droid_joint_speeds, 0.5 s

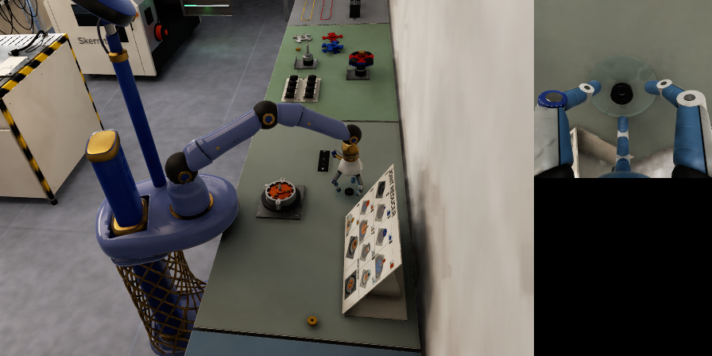R joints -12 63 -15 60 15 59 0, 667 46 32, 0 -1 -100, 100 -5 0, 70, tips 0 -43 146, 37 21 145, -37 21 146. Torso joints 586. Base. Camera 257 -1249 1249, 5 76 -65, 98 -15 -9

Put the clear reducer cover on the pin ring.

[0.01, 0.09, 0.01, -0.02, 0.01, -0.07, 0.00, 0.77, 0.000, 0.027, -0.020, -0.033, -0.019, -0.018, 0.033, -0.019, -0.020, 0.000, 0.000, 0.000, 0.000]
